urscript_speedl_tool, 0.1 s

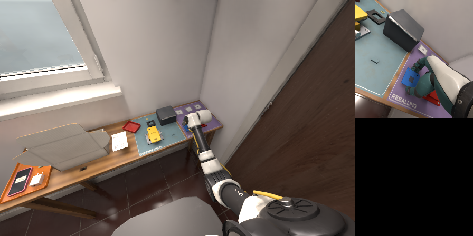R 87 629 530, -1 100 1, -40 -2 91, 49, tips 15 15 124, 23 78 125, 6 79 125, -10 40 61, -21 40 55. Base. Camera 647, 1 71 70, 100 -2 0

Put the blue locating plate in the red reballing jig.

speedl(in_tool([0.006, 0.003, -0.056, 0.00, 0.00, 0.00]), a=5)
rq_move(164)
set_thumb([0.000, 0.000, 0.000])
set_index([0.000, 0.000, 0.000])
set_middle([0.000, 0.000, 0.000])
set_ring([0.000, 0.009, -0.013])
set_little([-0.003, 0.008, -0.010])
set_base([0.000, 0.000, 0.00])
